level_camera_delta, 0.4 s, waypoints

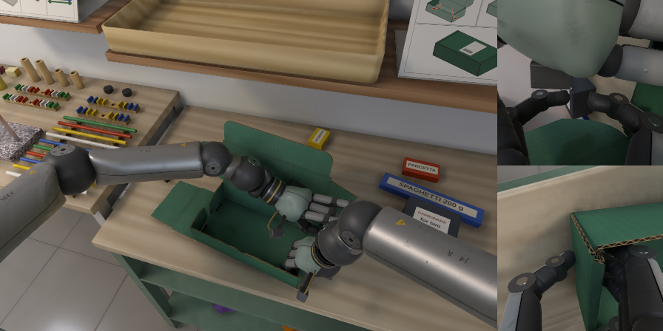R 90 734 330, -16 95 25, -88 -26 40, 12, tips 0 -14 144, 23 17 147, 0 16 147, -23 15 147. L 152 646 371, 81 43 -39, -36 90 25, 18, tips 0 17 127, 23 -100 131, 0 -19 131, -23 -99 132. Base. Camera 763, -4 75 66, 100 6 0

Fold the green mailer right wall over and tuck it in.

R500500500500500500488t500502499i500499499m500498499r500498499 L500519501500500500506t500505503i500497497m500500500r500497497 B500500500
